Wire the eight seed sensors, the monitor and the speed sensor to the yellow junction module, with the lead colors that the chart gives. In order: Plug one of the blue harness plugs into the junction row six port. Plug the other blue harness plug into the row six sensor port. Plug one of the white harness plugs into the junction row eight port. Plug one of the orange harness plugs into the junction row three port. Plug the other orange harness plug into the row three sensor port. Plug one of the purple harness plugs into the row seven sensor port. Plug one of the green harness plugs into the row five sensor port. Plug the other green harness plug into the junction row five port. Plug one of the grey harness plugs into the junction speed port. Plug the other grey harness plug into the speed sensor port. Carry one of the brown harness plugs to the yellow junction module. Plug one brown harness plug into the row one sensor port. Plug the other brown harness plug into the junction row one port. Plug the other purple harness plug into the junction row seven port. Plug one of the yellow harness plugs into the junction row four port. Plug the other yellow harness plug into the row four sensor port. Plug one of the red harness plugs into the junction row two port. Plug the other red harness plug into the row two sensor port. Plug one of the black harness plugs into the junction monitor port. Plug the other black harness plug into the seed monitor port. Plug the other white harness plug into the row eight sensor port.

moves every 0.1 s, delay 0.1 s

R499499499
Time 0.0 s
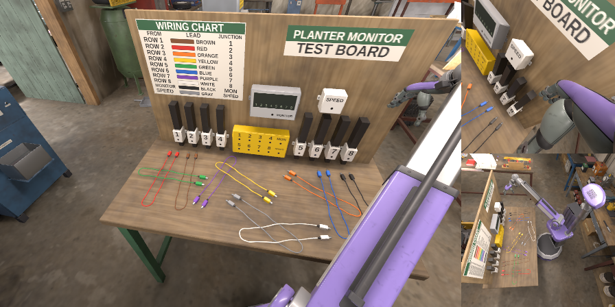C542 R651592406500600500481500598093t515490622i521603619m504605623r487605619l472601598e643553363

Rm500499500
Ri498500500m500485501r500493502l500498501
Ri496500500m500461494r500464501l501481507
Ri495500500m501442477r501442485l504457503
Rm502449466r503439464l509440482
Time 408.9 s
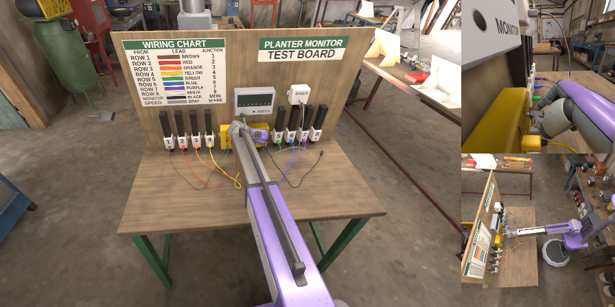C542 R548676482519575563597493478000t510540620i516562622m507532569r492529563l483531556e514640429

R500500508499501509500
R501501509499500509500
R501501509500499509500t514532481i507463483
R500501507500499507500
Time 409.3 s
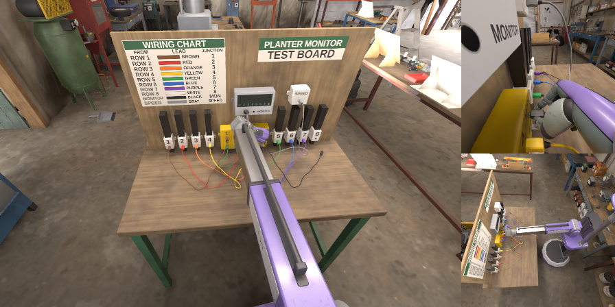C542 R548675483511578562597505476000t508541620i516562622m507532569r492529563l483531556e517636431

R499501505
hold
hold
R500500502t509519491i503479493l500500501
R501500499t501502500i500498500r500500499l500500501
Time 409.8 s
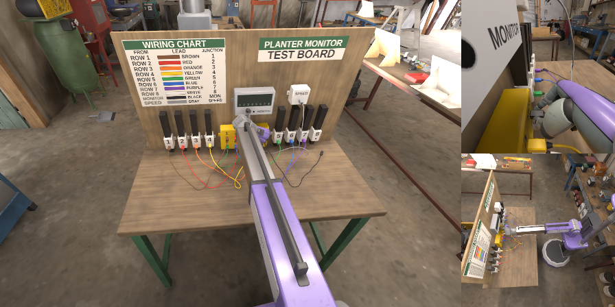C542 R548675483508578562597509477000t509540620i516562622m507532569r492529563l483531556e520634432

Rt500499500i500501500r501500500l501500500
Rr500501500l501500500
Rt500500499r499500500
R501498498t501499500i500501500r499500500
R501494490t501495500i499504500m500500501l500500501
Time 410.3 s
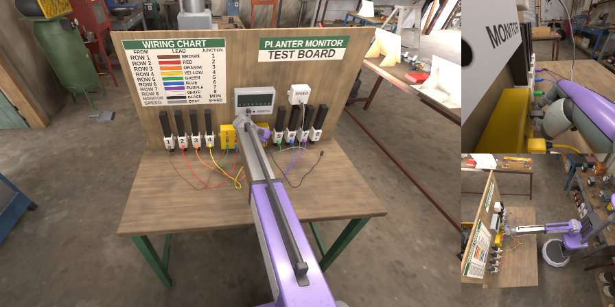C542 R548676483507578562597509477000t508538620i516565623m507532569r492529564l483531556e520634431

R502489479t504488500i499508500m500500503r500500503l500500506
R504481463t505486501i499509500m500502510r500501510l500500510
R505475451t505491501i500505500m500501508l500500506
R505472445i500501500m499503511r500501505l500501508
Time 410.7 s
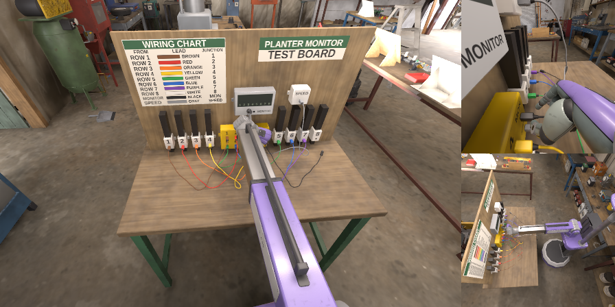C542 R549671475507578562597509477009t512528621i515572623m507532573r492529568l482531560e521630422

R505474449i500497500r500501503
R504484468m499502507r499501504l500501506
R502494488m500501503
Rm500501503
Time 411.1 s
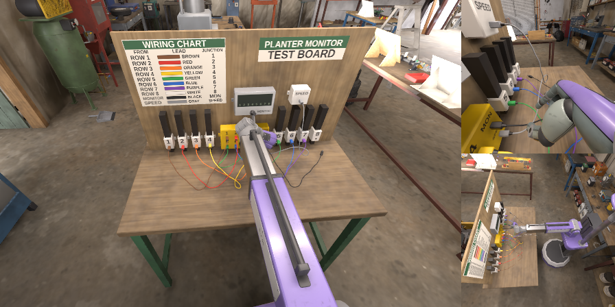C542 R550662455507578562597509478014t515524622i515571623m506535585r491531577l482532569e523622403

hold
Rm500501501l500501501
hold
B502496500
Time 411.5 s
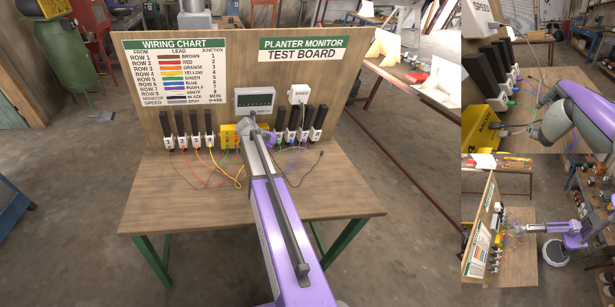C542 R550662456507578562597509477014t515524622i515571623m506536587r491531578l482532570e522622403

B506486500
B512472500
B518459501
B521453501
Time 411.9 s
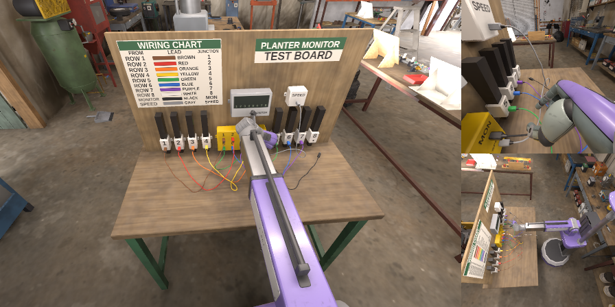C542 R551661456508578562597509477014t515524622i515571623m506536587r491531578l481532570e522622402

B521453500
B519458500
B514469500
B507484500
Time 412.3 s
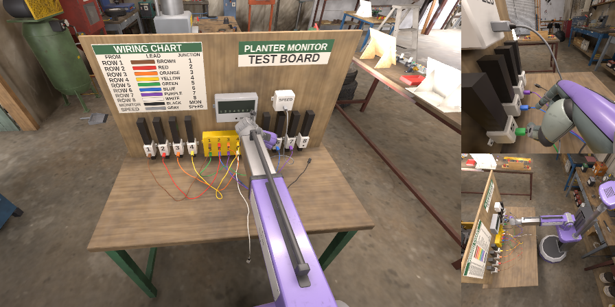C542 R550662455507578562597509477014t515524622i515571623m506536587r491531578l481532570e520622401

hold
hold
hold
hold
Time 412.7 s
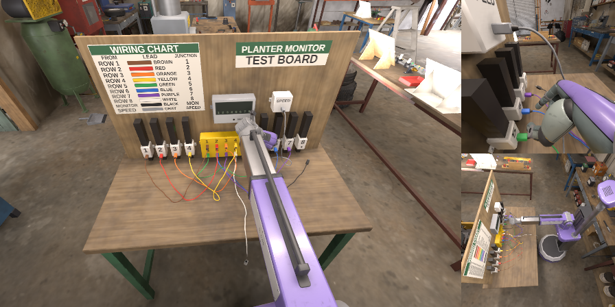C542 R551662455507578562597509477014t515524622i515571623m506536587r491531578l481532570e523622403

R502497489499498500500
R502493476499496500500
R503488458498493500500
R506487446497491500500
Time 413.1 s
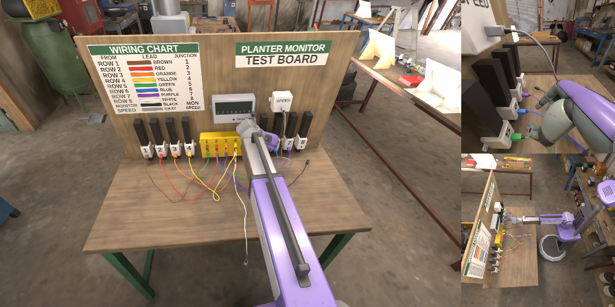C542 R551659446504579561598509483014t515524622i515571623m506536587r491531578l481532570e524619393

R516489443497490499500
R529494449496490499500
R545502465496492500500
R556509480497494500500
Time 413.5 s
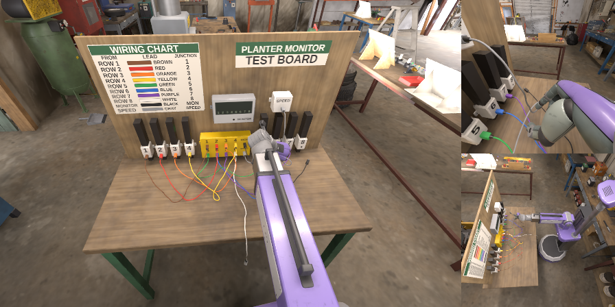C542 R559657427497582557600507495014t515524622i515571623m506536587r491531578l481532570e532617374

R560514491498496500500
R560516496498497499500
R559520501
R558524505499500498500
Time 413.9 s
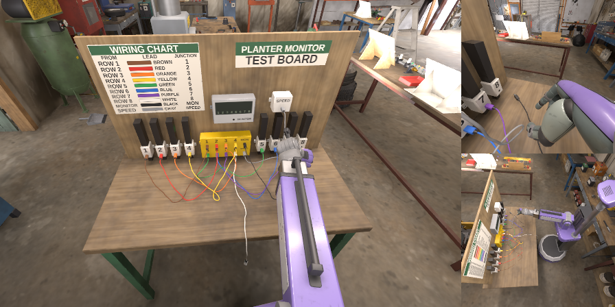C542 R583663424494584554600507501014t515524622i515571623m506536587r491531578l481532570e552620368

R556528511499502497500
R551530517499504496500
R542532527499506497500
R531533536500509498500
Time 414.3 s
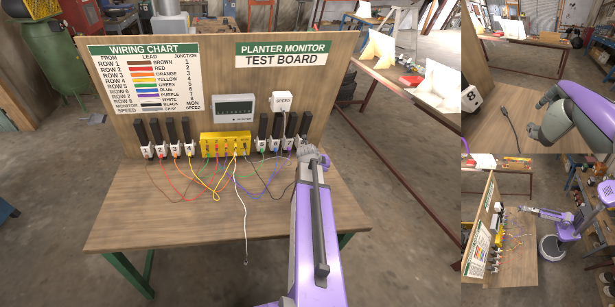C542 R605675429498585553600504498014t515524622i515571623m506536587r491531578l481532570e570630374

R516535545500512499500
R502533548500513499500
R495524537500510499500
R495514521500506499500
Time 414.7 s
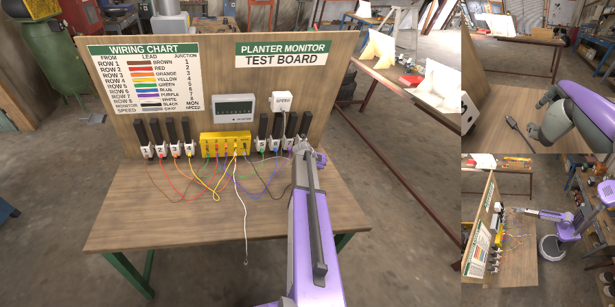C542 R611689447507585552598503482014t515524622i515571623m506536587r491531578l481532570e574642395

R498505508500503500500
R499501502
hold
hold
hold
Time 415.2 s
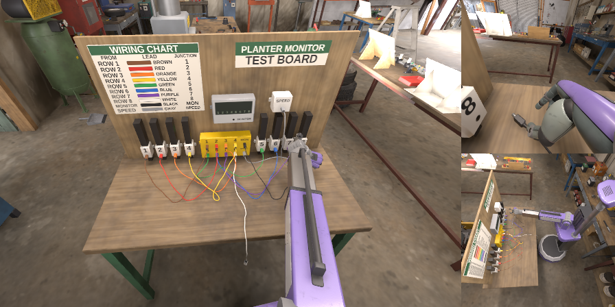C542 R610692450509585552598502479014t515524622i515571623m506536587r491531578l481532570e572646403

R500499500
hold
R499499501
hold
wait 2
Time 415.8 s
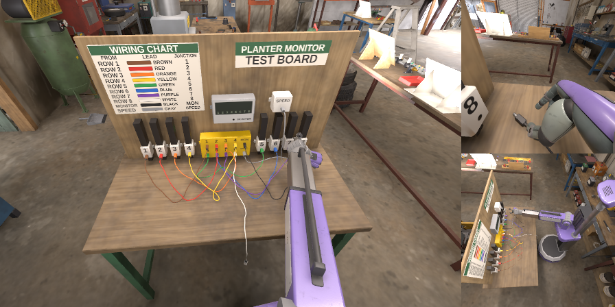C542 R610692451509585552598502479014t515524622i515571623m506536587r491531578l481532570e572646403

R501503505500507500500
R501507511500513500500
R501510515500516499500
R501511515500516500500
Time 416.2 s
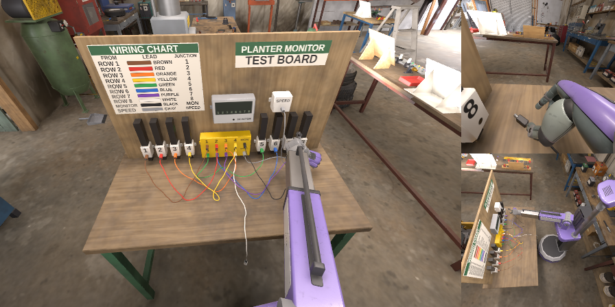C542 R610693453514585551595502470014t515524622i515571623m506536587r491531578l481532570e571647409

R501514514500514500500
R501518511500511500500
R502516506500506500500
R501510502t500501500
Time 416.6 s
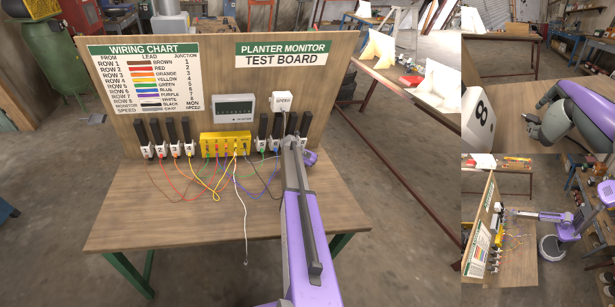C542 R611701459525585547587502450014t515524622i515571623m506536587r491531578l481532570e569655423

R501505500t500504500i500496500
R500502499500500500500
Rt500504501i500496500
Rt500503500i500495499
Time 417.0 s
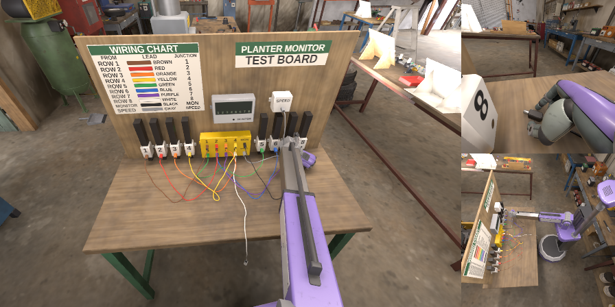C542 R612703460525585547586502450010t515527622i515568623m506536587r491531578l481532570e569656423

Rt500504500i501495499
Rt500505500
Ri500501500
Rt499504500i499503501
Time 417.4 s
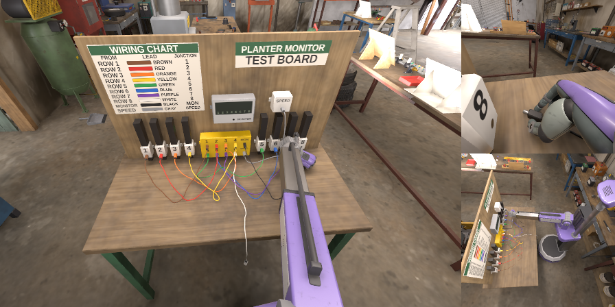C542 R611703459525585547586502450004t516531622i516562622m506536587r491531578l481532570e569656423

Rt499505500
Rt499505500
Rt499505500i500497500
Rt499505499i501495499
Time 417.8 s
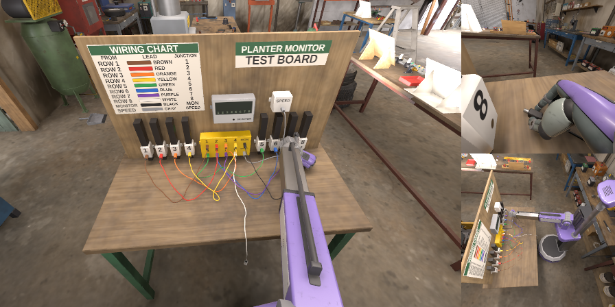C542 R611703459525585547586502450000t516536622i515565623m506536587r491531578l481532570e569656423

Rt499505499
Rt501513494i502488497m500499498r500500498l501500499
R501499500t503526487i504475492m500498496r501499496l502499497
Rt504531483i506469489m500498496l502499496
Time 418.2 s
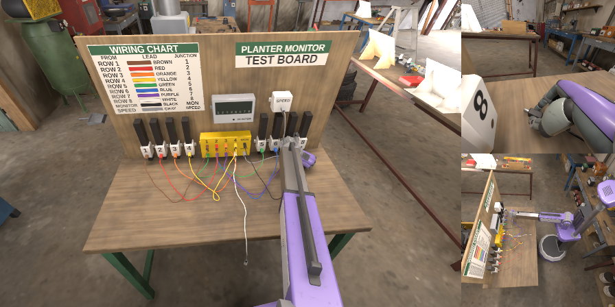C542 R611703459525585547586502450000t516537622i516563622m506536586r491531578l481532570e569656423

Rt502522490i504476493m500498496r500499496l502499496
Rt501514494i503483496m500498496r500499496l502499496
Rt501516493i502485496m500498496r500499496l501499496
Ri502486496m500499496r500499496l501499496
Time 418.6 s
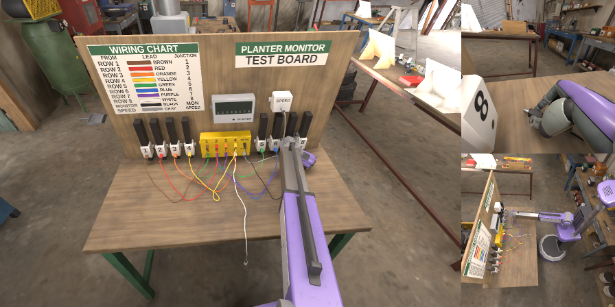C542 R612703460525585546586502450000t516537622i516562622m506534581r492530573l483531564e569656423

Rt502518492m501499496r500499496l501500496
Rm501499496r500499496
Rm500499496r500499496l500500498
R500499498m500499496r500499496l500500498
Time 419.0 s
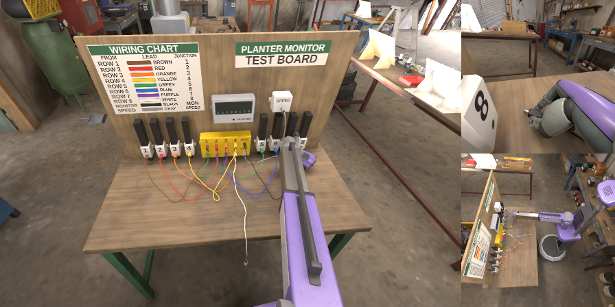C542 R612703460525585547586502450000t516537622i516562622m507532577r492529569l484530559e569656423

hold
Rm500500497r500500497l500501499
hold
hold
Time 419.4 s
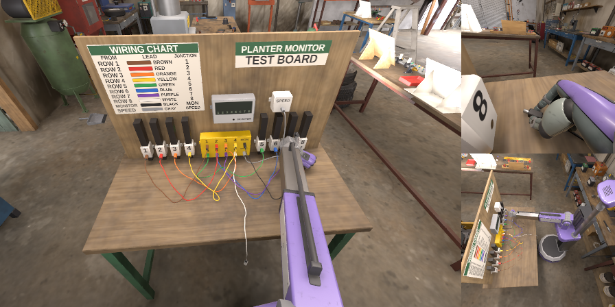C542 R612703459525585547586502450000t516537622i516562622m507532573r492528566l483531557e569656423

R501493494500497500500m500501498r500501498
R502486487500493500500
R502471473500487500500
R501458462501481500500
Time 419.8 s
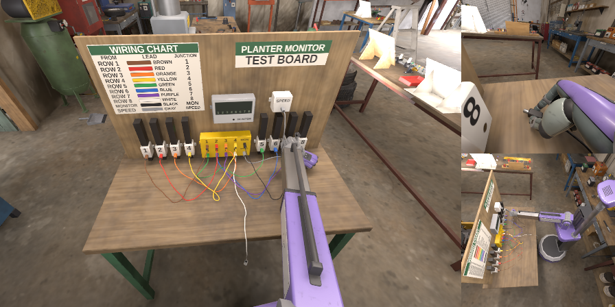C542 R612697454520585548591502458000t516537622i516562622m507533570r492529564l483531557e571651414

R498452455501480500500
R494453455500482500500t503519491i502484495r499500498
R487453458500484500500t504523489i503480494
R479453462500486500500t504526487i504476492
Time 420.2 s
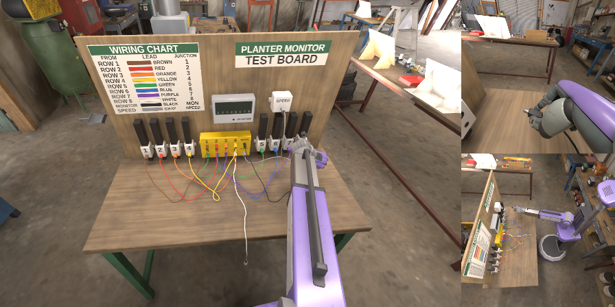C542 R609678436507585553599502484000t516538621i516563622m507533570r492529564l483531556e571634387

R468455471500489500500t504527485i505471489
R458458480500492500500t505531483i506469487
R451462488500494500500t505533480i507465484
R448464493500496500500
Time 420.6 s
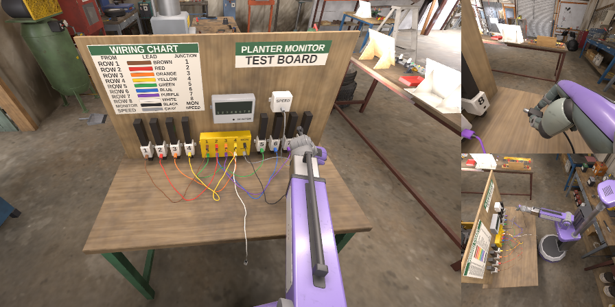C542 R595662428501585553600502496000t516539621i516562622m507533570r492529564l483531556e564622375

R445465495500497501500i507466485
R445466497500497501500
R443469500500497501500
R442473505500498500500
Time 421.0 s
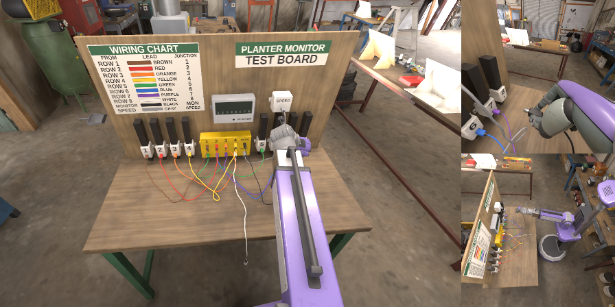C542 R573647426498585553600502501000t517539621i516562622m507533570r492529564l483531556e547610371

R440477510
R440480515500499501500
R439482517500499501500
R440484518
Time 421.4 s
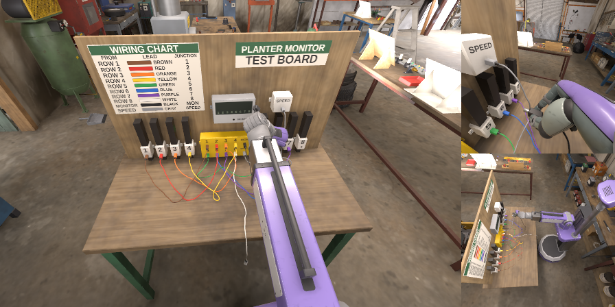C542 R548638430497585553600502503000t517539621i516562622m507533570r492529564l483531556e528602374

R440484518500499500500
R442485518
R458490516500499500500
R474495515500500498500
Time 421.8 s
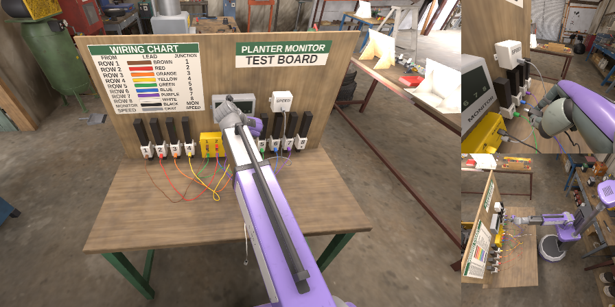C542 R524632437497585553600501504000t517539621i516562622m507533570r492529564l483531556e507596382

R475497521501500495500
R467498530501500492500t503526487i505472490m500499499r500500498l501500500
R470508536501500493500t502518492i503481494l501500499
R480517536501500496500t502514495i503484496l501500500
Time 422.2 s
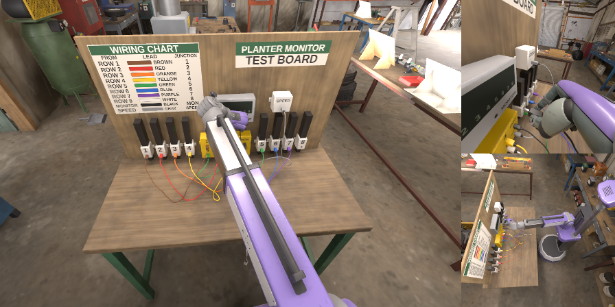C542 R512632448505585553600492504000t516539621i516562622m507533570r492528564l483531556e493597392

R492515527t502518492i503480494
R498506515t503522489i504476492
R501501505t503527486i504474490
R501499501500500500500t502519492i503482495
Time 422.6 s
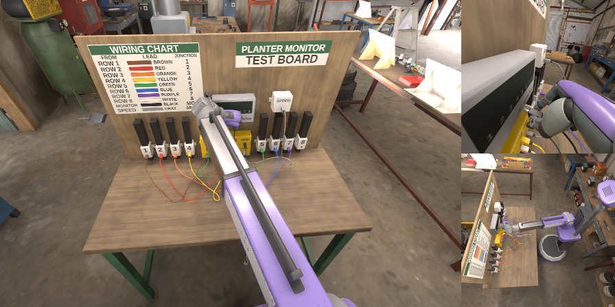C542 R508637458506584553599490503000t517538622i516562622m507532569r492528563l483531555e487602403

Rt502516494i502485496
Rt502515494
hold
hold
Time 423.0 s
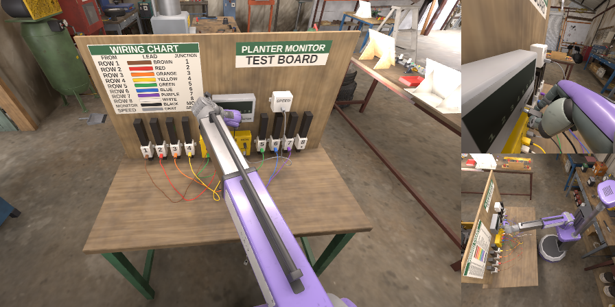C542 R508637458507584553599490503000t516537622i516562622m507532569r492528563l483531555e487602404

R502499498
hold
R502499499
hold
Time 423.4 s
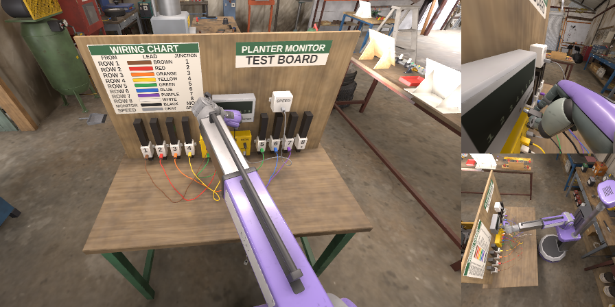C542 R508637458507584553599490503000t516537622i516562622m507532569r492528563l483531555e487602404

hold
hold
hold
hold
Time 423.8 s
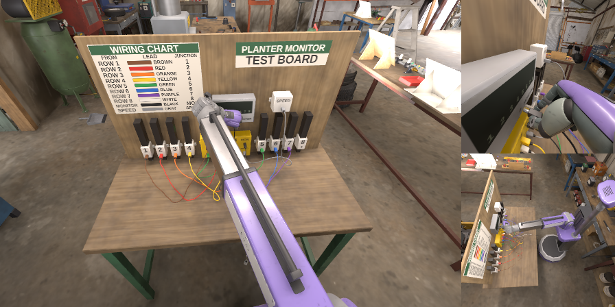C542 R508637458507584553599490503000t516537622i516562622m507532569r492528563l483531555e487602404

hold
hold
R502499500
R502499502501500500500
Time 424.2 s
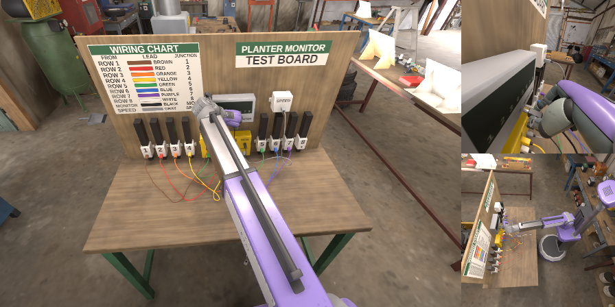C542 R508637458507584553599490503000t516537622i516562622m507532569r492528563l483531555e487602404

R502499503
R501499504
R501498505
R501498505
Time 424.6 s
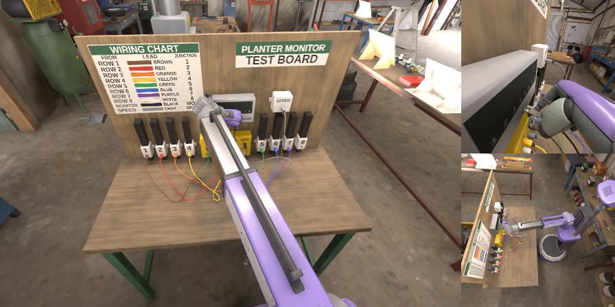C542 R508637460507584554599490503000t516537622i516562622m507532569r492528563l483531555e487602406

R501499504t503519492i502484496l500500502
Rt505522490i503480494
Rt506526488i504476492
Rt507529485i505473490l501500501
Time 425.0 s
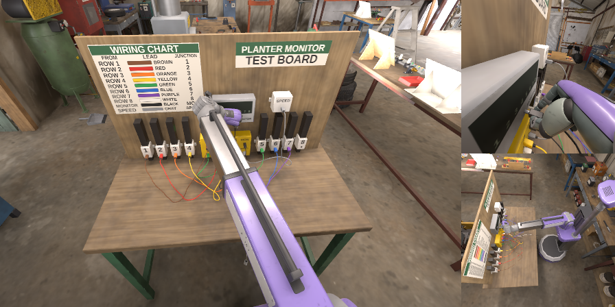C542 R508637461507584554599490503000t515538622i516562622m507532569r492528563l482531556e487602407

Rt507532482i505469487
R500500501t508534480i505465484
R501500496i506466485
R501499493t508533480
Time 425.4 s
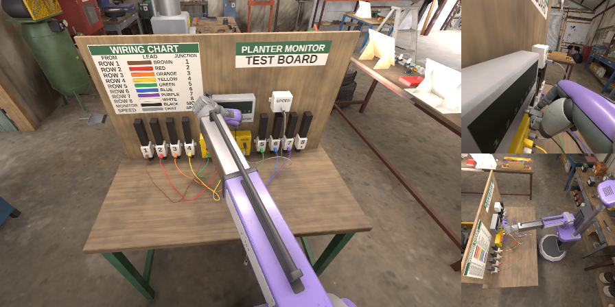C542 R508637460507584554599490503000t516538622i516562622m507532569r492528563l483531556e487602405

R502499492t506530483i506470487
R502499493t503522490i504478493l501500500
Rt500515494i502485496
hold
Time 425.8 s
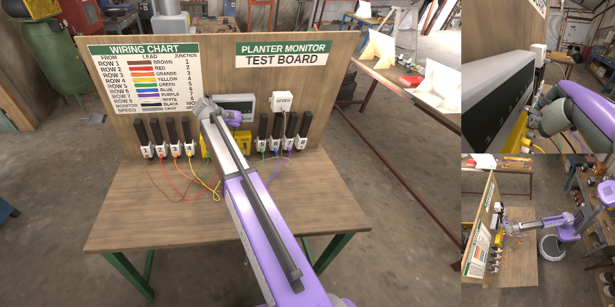C542 R509637458507584554599490503000t519539622i518563623m507532569r492528563l483531556e487602403

Ri499483495
R501498499t502515494i502484496
hold
hold
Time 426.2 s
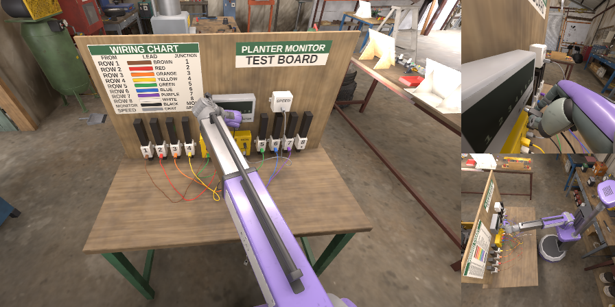C542 R509637458507584554599490503000t518538622i516562622m507532569r492528563l483531556e487602403

hold
R500499500t500517493i502486496l501500501
R498499500499500501500
R498499501
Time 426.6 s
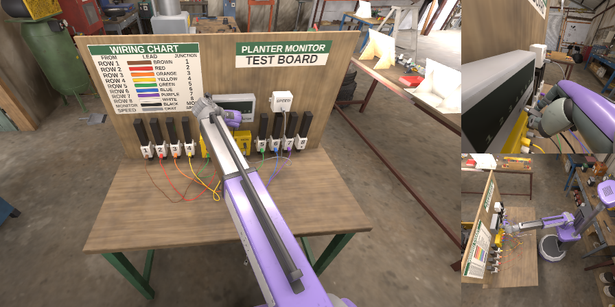C542 R508637458507584554599490503000t518538622i516562622m507532569r492528563l483531556e487602403

R500499503
R501499504
R501499504
R501499504
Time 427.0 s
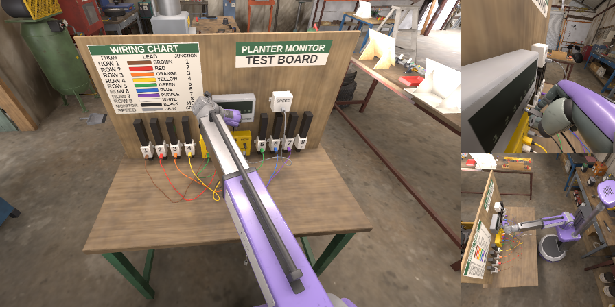C542 R508637459506584553600491503000t517538622i516563622m507532569r492528563l483531556e486602405

R501499504
R501498503t502517493i503482495
Rt503520490i504478493
Rt504523488i504474491
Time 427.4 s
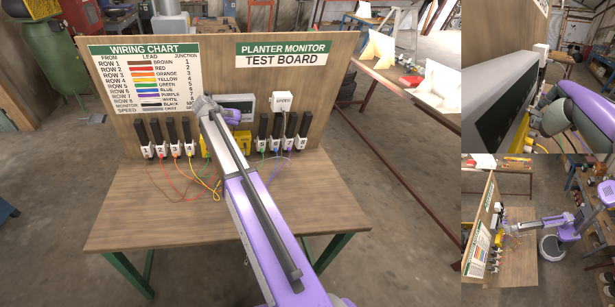C542 R507637461506585553600491503000t515539622i516563622m507532569r492528563l483531556e486602407

R501500502t505526486i505470489
Rt506529484i504465485
R500500498t507530483i502462482
R501499493t508529483i505463483
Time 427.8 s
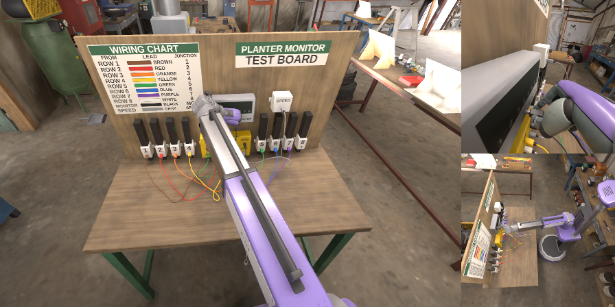C542 R507637461506584553600491503000t514540621i517563623m507532569r492528563l483531556e486602407

R502499491t507523489i504472490
R502498491t506515494i503482495l501500500
R502499493t505514494i502484495
Rt503514494
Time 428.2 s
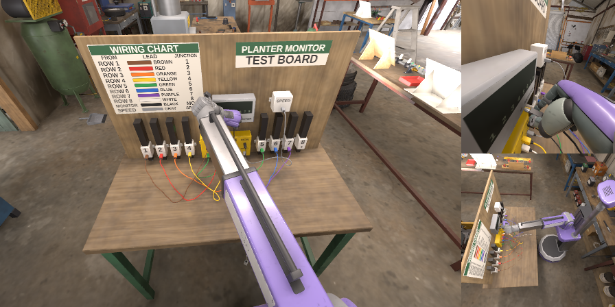C542 R508637458506584553600491503000t517538622i517563622m507532569r492528563l483531556e487602404

R501499499l500500501
hold
hold
hold
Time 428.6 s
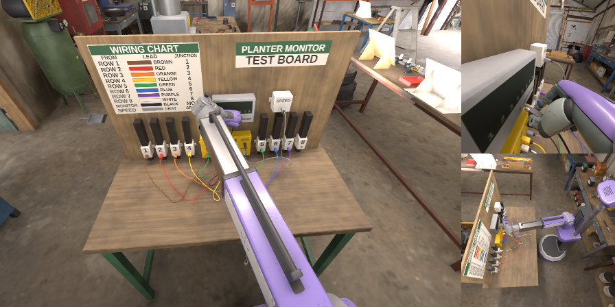C542 R508637458506584553600491503000t518538622i516563622m507532569r492528563l482531556e487602403

hold
hold
hold
Rt500515494l501500501
